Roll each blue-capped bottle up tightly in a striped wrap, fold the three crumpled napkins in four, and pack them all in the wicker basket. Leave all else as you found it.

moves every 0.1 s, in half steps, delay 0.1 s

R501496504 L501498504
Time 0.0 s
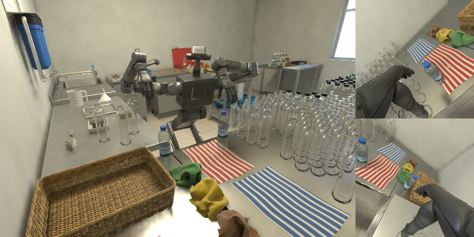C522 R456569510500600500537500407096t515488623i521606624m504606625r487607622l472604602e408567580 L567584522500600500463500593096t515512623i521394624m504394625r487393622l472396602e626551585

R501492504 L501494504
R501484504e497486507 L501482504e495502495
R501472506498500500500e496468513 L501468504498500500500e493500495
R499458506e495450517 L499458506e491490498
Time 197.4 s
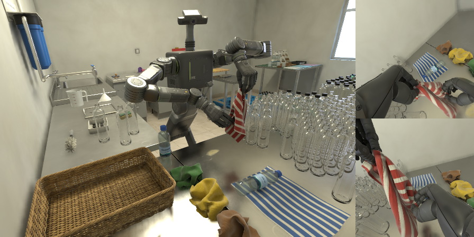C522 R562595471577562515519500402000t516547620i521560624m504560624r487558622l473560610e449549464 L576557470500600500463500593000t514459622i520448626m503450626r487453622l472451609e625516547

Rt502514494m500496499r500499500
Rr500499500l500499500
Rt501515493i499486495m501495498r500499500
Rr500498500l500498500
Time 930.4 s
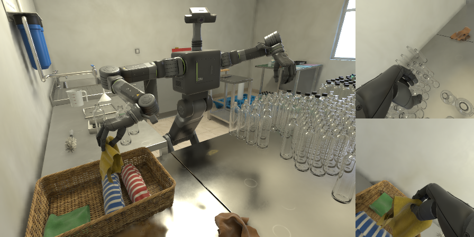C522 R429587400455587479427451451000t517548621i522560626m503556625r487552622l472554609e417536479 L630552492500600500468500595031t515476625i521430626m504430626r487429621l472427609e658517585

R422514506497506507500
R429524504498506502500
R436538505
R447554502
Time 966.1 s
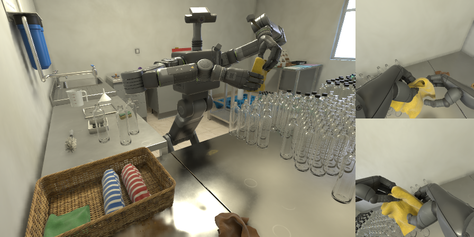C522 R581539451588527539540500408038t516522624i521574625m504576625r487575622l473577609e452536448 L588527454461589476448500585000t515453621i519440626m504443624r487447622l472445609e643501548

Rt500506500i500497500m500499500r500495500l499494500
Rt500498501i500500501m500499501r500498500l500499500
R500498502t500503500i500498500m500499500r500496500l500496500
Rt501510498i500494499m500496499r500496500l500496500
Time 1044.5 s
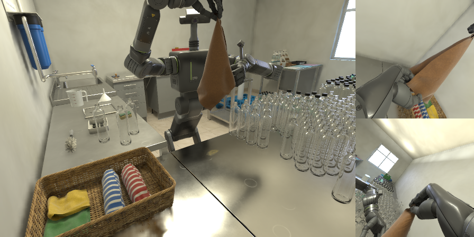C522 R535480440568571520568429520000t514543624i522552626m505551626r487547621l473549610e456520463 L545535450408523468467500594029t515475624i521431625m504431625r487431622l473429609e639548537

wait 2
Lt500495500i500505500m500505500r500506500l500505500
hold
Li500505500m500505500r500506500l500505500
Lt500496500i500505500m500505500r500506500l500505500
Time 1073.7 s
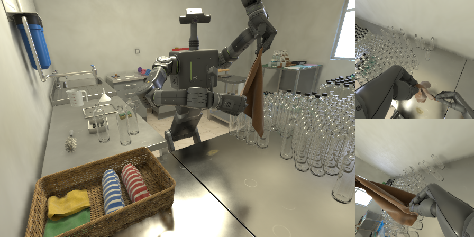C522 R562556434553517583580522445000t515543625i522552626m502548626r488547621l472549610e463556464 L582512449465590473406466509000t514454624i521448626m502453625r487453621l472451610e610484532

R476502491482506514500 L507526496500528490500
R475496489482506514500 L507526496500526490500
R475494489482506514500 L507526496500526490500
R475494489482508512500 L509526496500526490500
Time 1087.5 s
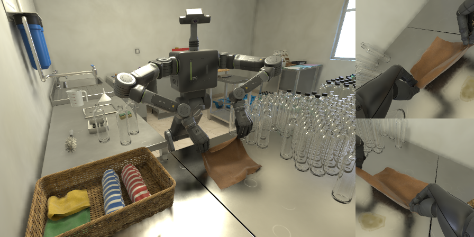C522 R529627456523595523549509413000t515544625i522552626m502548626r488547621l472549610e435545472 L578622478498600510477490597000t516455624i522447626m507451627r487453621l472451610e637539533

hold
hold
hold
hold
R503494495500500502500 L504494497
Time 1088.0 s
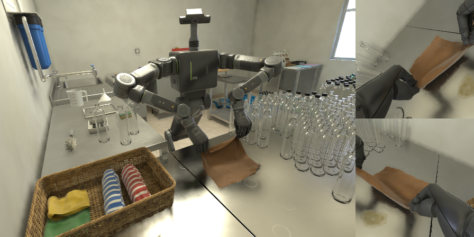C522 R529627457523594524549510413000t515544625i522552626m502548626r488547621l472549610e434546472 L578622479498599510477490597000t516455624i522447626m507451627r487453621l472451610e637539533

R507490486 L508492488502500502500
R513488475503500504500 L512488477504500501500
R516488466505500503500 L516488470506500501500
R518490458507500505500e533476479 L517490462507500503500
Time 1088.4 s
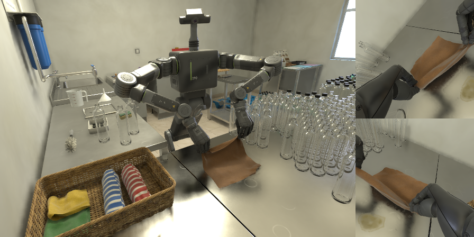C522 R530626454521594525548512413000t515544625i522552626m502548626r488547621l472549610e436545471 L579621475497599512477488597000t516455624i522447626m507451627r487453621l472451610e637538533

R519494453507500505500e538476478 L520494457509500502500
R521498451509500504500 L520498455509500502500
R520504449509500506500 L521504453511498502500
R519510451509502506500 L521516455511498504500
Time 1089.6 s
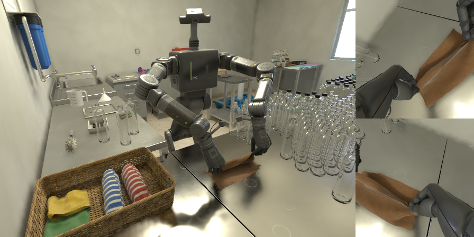C522 R540635427511589545544536418000t515544625i522552626m502548626r488547621l472549610e462546462 L590633450490593535476463590000t516455624i522447626m507451627r487453621l472451610e622546521

R508526480507502505500 L511538482508500500500
R505520487505502503500 L509528486504500501500
R505514493502500502500 L507520493504500501500
R502506498500500502500 L504510497
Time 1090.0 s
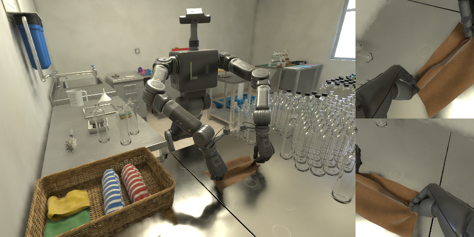C522 R542641423510586550542542419000t515544625i522552626m502548626r488547621l472549610e470552462 L591640446489591540476458588000t516455624i522447626m507451627r487453621l472451610e614554518

hold
L501498504
hold
R498498502500500500500
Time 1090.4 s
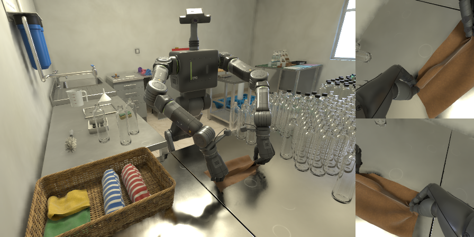C522 R542641423509586550542542419000t515544625i522552626m502548626r488547621l472549610e472553462 L591641446489590541476457587000t516455624i522447626m507451627r487453621l472451610e612555518

hold
hold
R502494498e510494498 L502496502
R503490493 L502494500
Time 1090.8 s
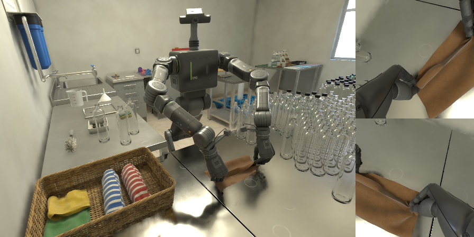C522 R542642423509586550542542420000t515544625i522552626m502548626r488547621l472549610e471553462 L591641446489591541476458587000t516455624i522447626m507451627r487453621l472451610e612555518

R505486487498500500500 L503492495498500500500
R505486485 L505490493
R508486480498500498500 L505492493496500499500
R509490476496500499500 L505494493
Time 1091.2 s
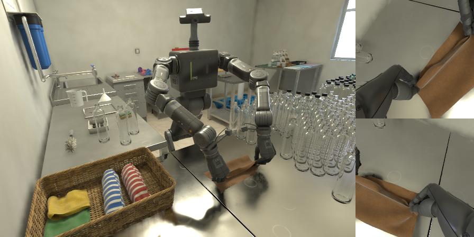C522 R543640420509586549542542419000t515544625i522552626m502548626r488547621l472549610e473552462 L592640444489591540476458588000t516455624i522447626m507451627r487453621l472451610e612555517

R510496478496500499500 L507496493496500499500
R508498480496500499500 L507498493496500499500
R507500486495500497500 L503500495496500499500
R506498489 L502500498496500499500
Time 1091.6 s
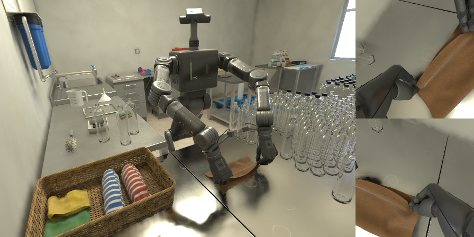C522 R544639415510587547542539418000t515544625i522552626m502548626r488547621l472549610e477554462 L593640442490592537476461589000t516455624i522447626m507451627r487453621l472451610e611555517

hold
R502498502
hold
hold
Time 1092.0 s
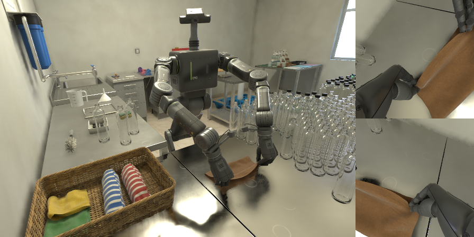C522 R545640414511588546543538418000t515544625i522552626m502548626r488547621l472549610e478555462 L593640442490593536476463589000t516455624i522447626m507451627r487453621l472451610e611555517

hold
R500502502t504530485i497480491m503492495r500501500 L500500502t502474487i497519492m498509495r500499500
R500506500500500502500t502519492i498486494m502495497l500501500 L500504502502500500500t501485493i498511496m497505496r500497500l500498500
R500510500t501500498i499499498m501505499r500507500l500506500 L500508502t499503499i498500498m497495498r500493500l500493500
R500508498502500502500t500500499i499497499m500502499r500503500l500504500 L500506500502500502500t499503501i498501499m499497499r500495500l500495500
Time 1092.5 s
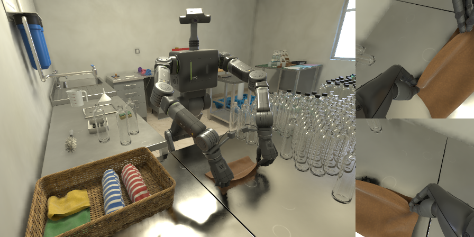C522 R545641413511588547543538418000t515544625i523553626m503549626r488548621l472550610e479556462 L593641442490592537476462589000t516455624i522446627m505451626r487451621l472450610e610556517

R500504498t500494499i498503499m501507499r500507500l500507500 L502502500502500502500t499510501i499496498m500491500r500492501l500494500
R501498496502500502500i498501499m501504500r500503500l500503500 L504500499t499507501i499499499r500496501
R501498496t500490499i499507498m501510499r500508500l499507500 L506498499502500500500t500511500i499492499m499490500r500492500l500493500
R503498495t500495500i500504499m500503500r500503500l500503500 L504498499t500503500i500498500m500498500r500498500l500496500
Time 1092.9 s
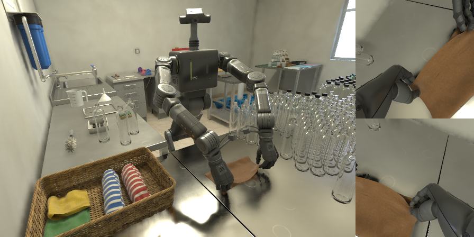C522 R545642412510587548542540419002t515538624i520555625m504555625r488555621l473557610e482558463 L594642441489592538476460589006t514464625i521444625m504442625r487443622l472442610e607557516

R501496494500500502500t500493500i501507500m500506500r500507500l500506500 L505494497502500502500t500505500i501494500m500495500r500493500l501494500
R500492488t500496501i500505501r500506500l500506500 L509492494t500502500i501497501m500498500r500496500l500496500
R500490482501500504500t500494501i500507501m500507501r500508500l501507500 L512488489502500500500t500506500i500493500m500494500r500493500l500493500
R502486481t500497501i500503501m500503501r500504500l500505500 L514486489502500500500t500502500i500498500m500498500r500498500l500497500
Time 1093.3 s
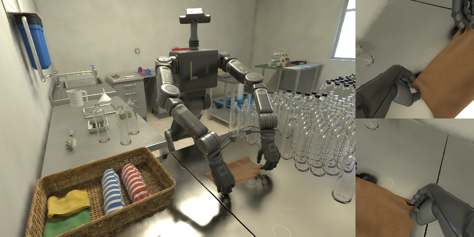C522 R545642409509587548542541419017t515531624i521562625m504562625r488563621l472564610e486559464 L595641439489591540476459588017t515469625i521437625m504437625r487437622l473436610e604558515

R502478481500498502500t500495500i500505500m500505500r500505500l500506500 L516478491t500505500i500495500m500495500r500495500l500495500
R501470484498498502500t500499500i500501500m500501500r500501500l500502500 L515472493t500502500i500498500m500498500r500498500l500498500
R500466488496498503500t500497500i500503500m500503500r500503500l500503500 L513466493496502499500t500504500i500497500m500497500r500497500l500496500
R498462492492498502500 L511464496t501502500
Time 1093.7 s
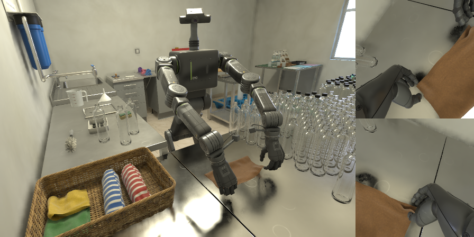C522 R545638405507587549542542419025t515527625i521567625m504567625r488568621l473570610e495559466 L598638437489591540476458588026t514474625i521433625m504433625r487432622l472431610e598558513

R499460494492498502500t500497500i500503500m500503500r500502500l500502500 L510460498494502499500t501502500i500498500m500498500r500498500
R498460498492498502500r500501500 L504462501494502499500
R498462502492498502500i500501500 L505460503493502497500t500501500
R499460504492498502500e469464488 L503462505494502499500
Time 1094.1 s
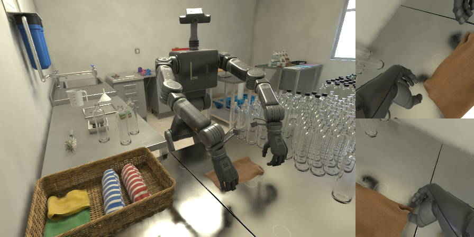C522 R545631403506589544543538418031t514524625i521570625m504570625r487570621l473572610e489554463 L599631435491593537477462590030t515476625i521431625m504431625r487430622l472428610e606553514

R499458504492498502500 L501460506494500499500e535484511
R499458506492498502500 L501460506494500499500
R498460509492498502500 L499460506494500499500
R498460509492498500500 L500460508493502497500
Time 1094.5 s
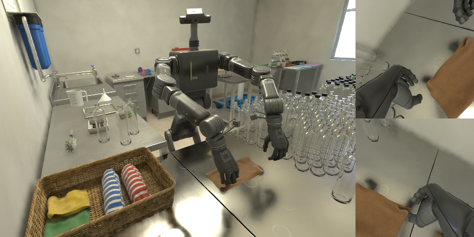C522 R544623403504592539543534417031t514524625i521570625m504570625r487570621l473572610e482546460 L600623435492594533477466591030t515476625i521431625m504431625r487430622l472428610e614549517

R498460511492500500500 L500462508493502497500
R496462511492500500500 L500464510494502499500
R496464513492498500500 L498466511494500499500
R496468513494498499500 L498468511494500499500
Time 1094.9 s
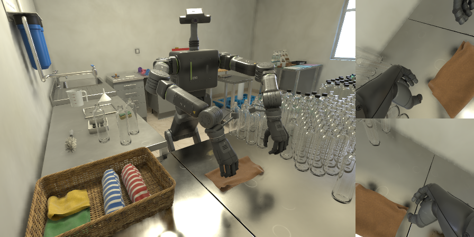C522 R544616405504594534544529415031t514524625i521570625m504570625r487570621l473572610e476540460 L599616436493596528478471593030t515476625i521431625m504431625r487430622l472428610e620545519

R498476513496500499500 L500476508496500499500
R498482509496500501500 L499482506496502501500
R499490506 L499490506
L501494504
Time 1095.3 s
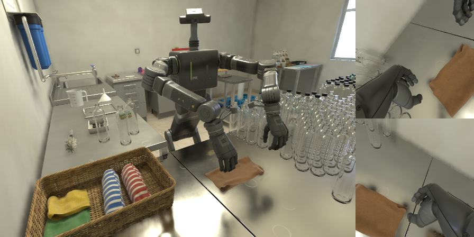C522 R543612406504595531544526414031t514524625i521570625m504570625r487570621l473572610e471536459 L599612437494597525478474594030t515476625i521431625m504431625r487430622l472428610e623542521

hold
hold
hold
R499498504498502500500r500501500l500501500 L499486506498500498500
R499496506498506500500t501499500i500501500m500501500r500502500l500502500 L500470510496500499500
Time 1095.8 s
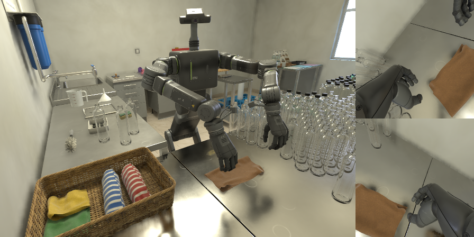C522 R543612406504595531544526414031t514524625i521570625m504570625r487570621l473572610e471536459 L599612437494597525478474594030t515476625i521431625m504431625r487430622l472428610e624541522

R497496507496512501500e498486500 L501452514494500499500e521468512
R500496508494516501500t500498500i500502500m500502500 L502438520494502499500
R498496511494518501500r500501500 L503428526491504498500
R498496513494520501500t500498500i500502500r500502500l500502500 L504422530491502498500
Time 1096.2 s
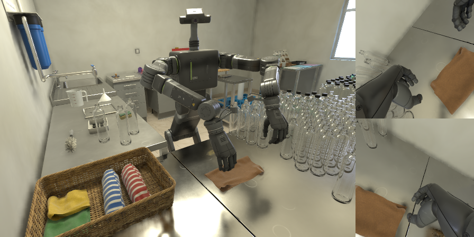C522 R543612407505596528538524411034t515523625i521571625m504571626r487572621l473574610e470533460 L599604439495598522478478595030t515476625i521431625m504431625r487430622l472428610e628536524

R499498515492524502500m500501500 L504420532491502498500
R501498516492526502500t500498500i500502500m500502500r500502500l500502500 L507418533491504498500e531456532
R501498516492528502500 L509422537491504498500e532458536
R504498518493528504500t500498500m500502500r500501500l499502500 L512424540492502500500e533458542
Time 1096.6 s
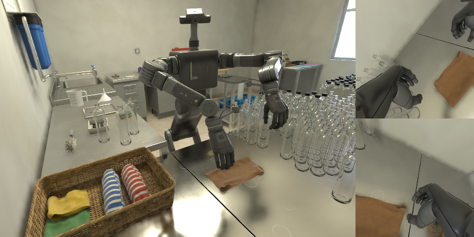C522 R543612409508597522523520405037t515521625i521573626m504573626r487574621l473576610e470530460 L600588445497599515480485597030t515476625i521431625m504431625r487430622l472428610e635528531

R504504520495528503500i500501500r500501500 L515430546492502500500
R509504523495530503500t500498500i500502500m500501500r500502500l500502500e526492499 L518428547492504500500
R511508522495530503500t500498500m500502500r500502500e533494500 L520434547494504499500
R513510524495530503500l500501500 L522436547494502499500
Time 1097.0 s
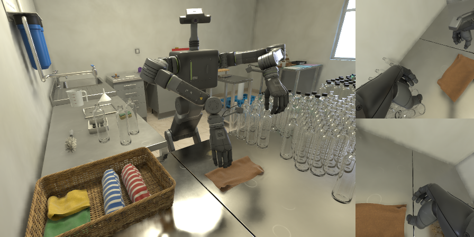C522 R543613412510598516503516401041t515519625i521575626m504575626r487575621l472578610e472528460 L603574453498600509482491598030t515476625i521431625m504431625r487430622l472428610e642520540

R511514524495530505500t500498500i500502500m500502500r500502500l500502500 L522446549496502499500
R513510524495532505500 L520446549496502499500
R515512525495530505500t500498500i500502500m500502500r500502500l500502500 L518458549496502499500
R515512525497530505500t500498500 L516466550
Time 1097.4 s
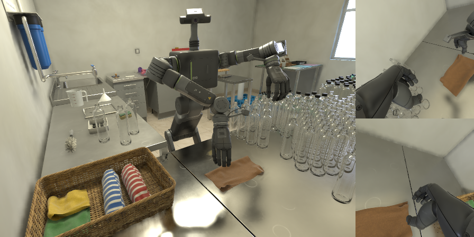C522 R546616416510599510482512402045t515517625i521577626m504577626r487578621l473580610e479528459 L607563462499600505483495598030t515476625i521431625m504431625r487430622l472428610e648516550

R517512525497530505500t500497500i500502500m500502500r500502500l500502500 L517470554498500500500
R519514525497530507500e555508507 L515472556498500500500
R522514526495530507500t501498500i500502500m500502500r500502500l500502500 L514476558496500499500
R522514526495530507500i500502500r500502500l500502500 L512478559
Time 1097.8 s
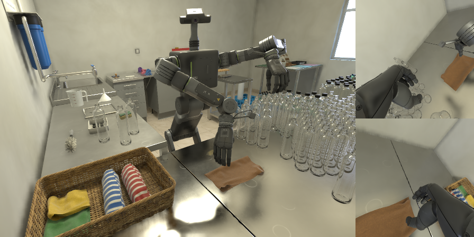C522 R550619420509599506462509408050t514514625i521579626m504579626r487580621l473582610e488530460 L611557472499600502484498599030t515476625i521431625m504431625r487430622l472428610e652515561

R522520528497530507500t500498500i500502500m500502500r500502500l500502500 L511484557
R524516526497530505500i500502500m500502500r500502500l500502500e549536512 L508482551500500500500
R524518526497530505500t500497500i500502500m500502500r500502500l500502500e550544514 L506484542
R521520524497530505500i500502500m500502500r500502500e542552516 L504490532500500500500
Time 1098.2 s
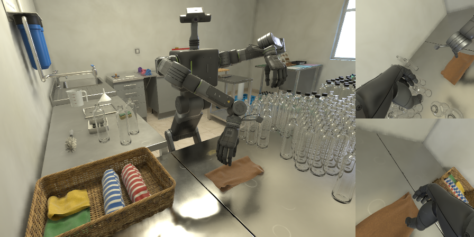C522 R555622425505600502443504418054t515512625i521581626m504582626r487582621l473584610e499535462 L614553483500600500484500599030t515476625i521431625m504431625r487430622l472428610e656515571

R523522522499532504500i500502500m500502500r500502500l500501500 L500490518
R521528522499532504500t500498500i500502500m500502500r500502500l500501500
R523530522499530504500
R521534522498530502500i500501500m500501500r500502500l500501500
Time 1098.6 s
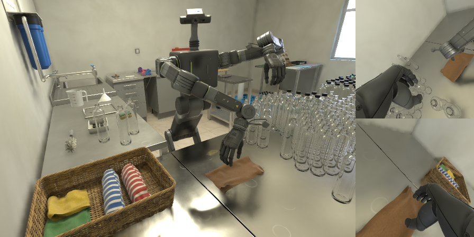C522 R559627430502600500426501432059t515510625i521584626m504584626r487584621l473586610e509544466 L615552487500600500484500599030t515476625i521431625m504431625r487430622l472428610e657516575

R520534520498528502500i500501500r500501500
R518532519498526502500t500499500i500501500m500501500l500501500e550552543
R513526516500520502500e539546539
R506520511500514500500e526536529
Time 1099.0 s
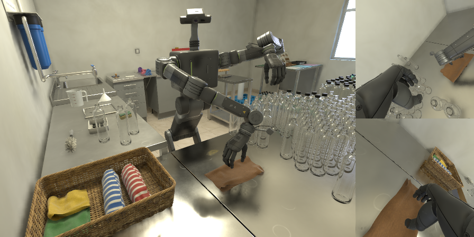C522 R564634434499600499414499448061t515509625i521585626m504585626r487586621l473588610e519553474 L615552487500600500484500599030t515476625i521431625m504431625r487430622l472428610e657515575

R501510504l500501500
R498502502500502500500
Rl499502499
hold
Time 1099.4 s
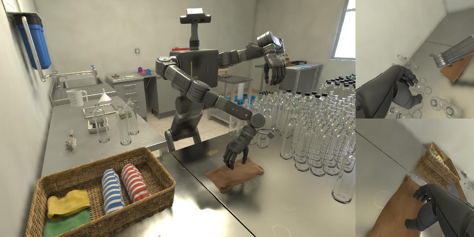C522 R565637435499600499411499454062t515508625i521585626m504585626r487586621l473589609e522558478 L615552487500600500484500599030t515476625i521431625m504431625r487430622l472428610e657515575

hold
R498498500l500502499
hold
L496498499
Rl499502499
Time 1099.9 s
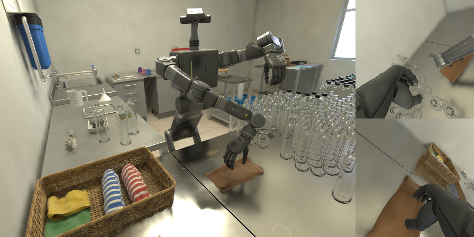C522 R565637435499600500411499454062t515508625i521585626m504585626r487586621l473586610e523558478 L615552487500600500484500599030t515476625i521431625m504431625r487430622l472428610e657515575

Rl499503499
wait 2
R498500502
R498504500
R498510500
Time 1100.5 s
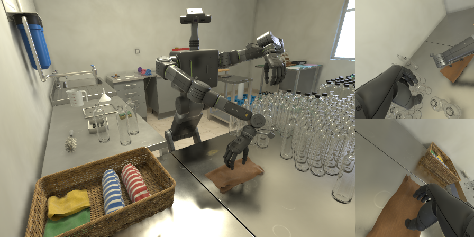C522 R565637435499600500411499454062t515508625i521585626m504585626r487586621l473586610e523558478 L614552487500600500484500599030t515476625i521431625m504431625r487430622l472428610e656515575

R496514501e502520510
R496518501e503524514
R494520501e505522513
R498516498e509518516
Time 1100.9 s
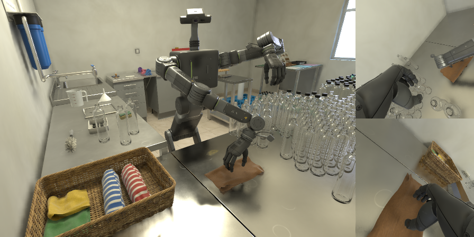C522 R565641435499600500411499454062t515508625i521585626m504585626r487586621l473586610e523561480 L614552487500600500484500599030t515476625i521431625m504431625r487430622l472428610e656515575

R496516501e507516515 Le499494504
R496512501e507514513
R496508501e506512511
R498508500e507510515
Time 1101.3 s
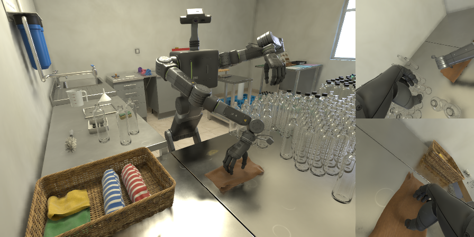C522 R565644435499600500411499454062t515508625i521585626m504585626r487586621l473586610e525565482 L614552487500600500484500599030t515476625i521431625m504431625r487430622l472428610e656514575

R498508500e509510513
R498510500e509508516
R496510503
hold
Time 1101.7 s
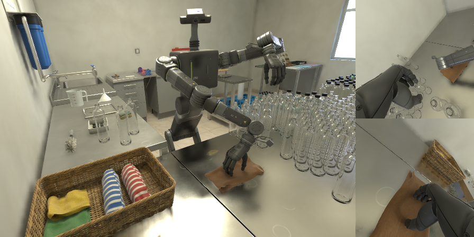C522 R565646435499600500411499454062t515508625i521585626m504585626r487586621l473586610e526567485 L614552487500600500484500599030t515476625i521431625m504431625r487430622l472428610e656514575

L496498501
hold
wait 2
Rt500502500i500499500m500499500r500496500l499500499
R496502503500500500500t501510500i500495500m500497500r500494500l499496499
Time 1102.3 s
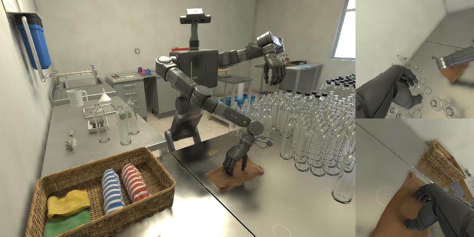C522 R565646435499600500411499454062t515509625i521585626m504585626r487586621l473586610e526567485 L614552487500600500484500599030t515476625i521431625m504431625r487430622l472428610e656514575

Rt501521497i500489499m500494499
Rt502532494i499484498m500490498r500496500l500497498
Rt502523495i499486498m500490499r500494500l500495499
Rt500507499m500492500r500491500l500492500
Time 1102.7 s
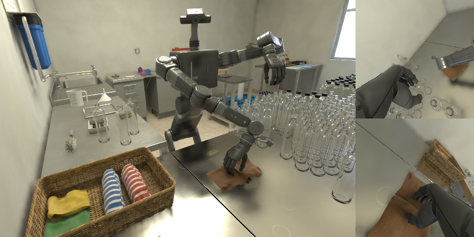C522 R565646435499600500411499454034t516528622i521574625m504579624r487580621l473581609e526567485 L614552487500600500484500599030t515476625i521431625m504431625r487430622l472428610e656514575

Rt499496502i500497500m500494500r500490500l500490500
Rt499494503r500492500
Rt499492502i501503501m500500501r500499500l500499500
Rt499486502i501509501m500506501r500507500l499507500
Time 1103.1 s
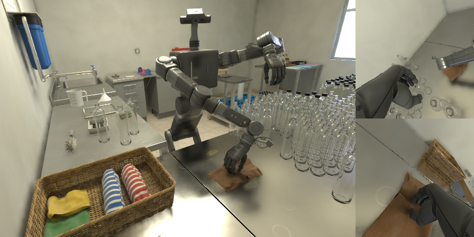C522 R565647435499600500411499454019t516534622i520566624m504570624r487569621l473570609e526567485 L614552487500600500484500599030t515476625i521431625m504431625r487430622l472428610e656514575

Rt499482502i501512501m500509501r500511500l500511500
Rt500483502i500510501m500508501r500509500
Rt500485501m500506500l500505500
Rt500488500m500504500
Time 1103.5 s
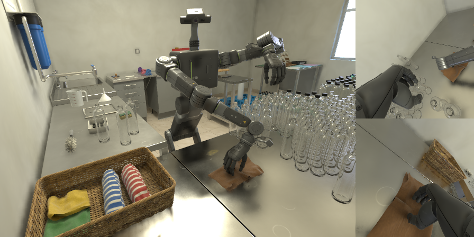C522 R565646435499600500411499454043t515520624i521578625m504578625r487578621l473580609e526567485 L614552487500600500484500599030t515476625i521431625m504431625r487430622l472428610e656514575

Rt500491500m500502500
Rt500500501i500498500m500497500r500498500l500498500
Rt501506500m500499500r500495500l500495500
Rt501515499i500494500m500498500
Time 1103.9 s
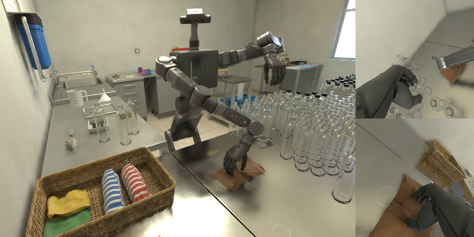C522 R565646435499600500411499454052t515512624i521579625m504580625r487579621l472581609e526567485 L614552487500600500484500599030t515476625i521431625m504431625r487430622l472428610e656514575

R496502501t502523496i500490498m500496499l500497500
Rt502525495i500488498m500493499r500498500l500497500
Rt501515496i500491498m500493499r500496500l500495500
Rt500503500i500496500m500495500r500494500l500494500
